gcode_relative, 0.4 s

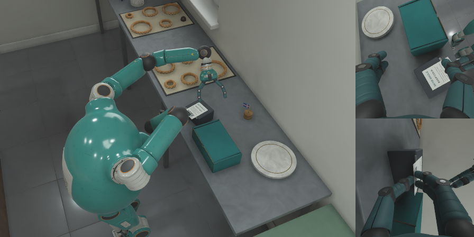R 456 179 78, 94 23 -24, 23 8 97, 0, tips 0 -9 146, 12 7 147, -12 7 147. L 583 142 196, -5 -62 -78, -93 31 -19, 115, tips 0 66 146, 12 -66 147, -12 -66 147. Base. Camera -129 -1010 1548, 27 60 -75, 92 -40 1

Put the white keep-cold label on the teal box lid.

T1 G91 G1 X-1.0 Y-0.2 Z3.7 A0.0 B0.0 C0.0 S0.2
T1 M100 (thumb) 0.0 4.9 -3.6
T1 M100 (index) 0.0 -5.5 -3.3
T1 M100 (middle) 0.0 -2.9 -2.7
T2 G91 G1 X0.0 Y0.0 Z0.0 A0.0 B0.0 C0.0 S115.4
